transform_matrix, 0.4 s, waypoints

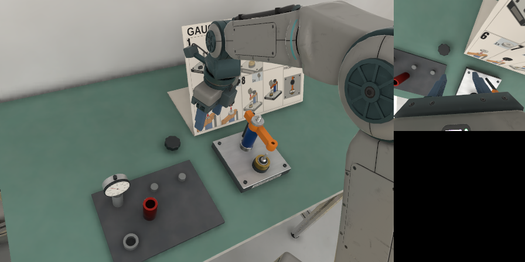R 485 -241 995, 0 0 -100, -4 -100 0, 62. Base. Camera 280 222 1537, 28 -58 -77, -80 -58 15
matrix: 0.999 -0.039 0.001 0.485 -0.039 -0.999 -0.005 -0.241 0.001 0.005 -1.000 0.995; gripper: 0.062
base: 0.000 0.000 0.000

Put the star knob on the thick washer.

matrix: 0.902 0.432 0.008 0.545 0.432 -0.902 -0.003 -0.193 0.006 0.007 -1.000 0.913
